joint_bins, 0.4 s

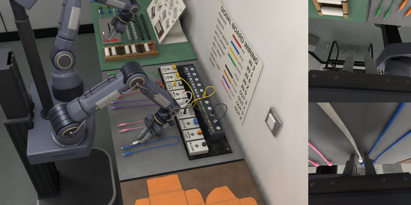R joints -18 67 -21 81 -6 81 -4, 389 -170 16, -68 -20 -71, 28 -96 0, 19. L joints 13 22 -10 92 -25 94 -12, 320 403 217, -56 0 -83, 1 -100 0, 22. Torso joints 521. Base. Camera 213 -1123 1328, 16 66 -73, 98 -21 3

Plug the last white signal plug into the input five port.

127 122 127 144 127 118 129 43 128 128 128 128 128 128 128 51 128 128 128 128
